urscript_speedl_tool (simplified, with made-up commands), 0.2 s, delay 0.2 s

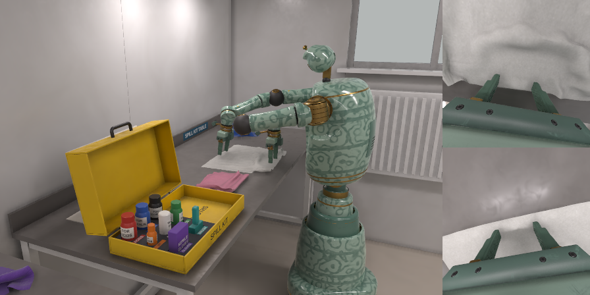R 6 640 2009, -13 99 6, 46 1 89, 69. L 264 642 1878, 0 100 -1, 44 1 90, 68. Base. Camera 667, 0 30 96, 100 1 0

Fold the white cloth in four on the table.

right: speedl(in_tool([0.002, 0.001, 0.004, 0.00, 0.00, 0.00]), a=5)
right: rq_move(96)
left: speedl(in_tool([0.000, 0.000, 0.000, 0.00, 0.00, 0.00]), a=5)
left: rq_move(97)
set_base([0.000, 0.000, 0.00])
